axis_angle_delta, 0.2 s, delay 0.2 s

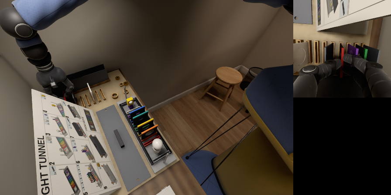R 912 -405 116, 6 2 -100, 92 38 6, 0, tips 0 -12 176, 15 10 178, -15 11 177. Base. Camera 549 94 663, -9 -62 -78, -99 13 1

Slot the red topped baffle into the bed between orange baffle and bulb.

position: 0.0 -0.1 3.9; gripper: 0.0; thumb: 0.0 1.8 -0.9; index: 0.0 -1.5 -0.6; middle: 0.0 -1.3 -0.6
